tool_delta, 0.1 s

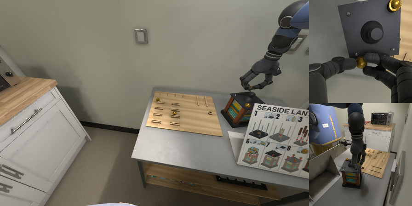R 557 413 573, -1 100 1, -100 -1 8, 13, tips 0 -19 158, 15 17 160, -15 16 160. Base. Camera 612, 0 68 74, 100 1 0

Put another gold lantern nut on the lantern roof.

R503488515501500505487t500503499i500496498m500497499 B500500500
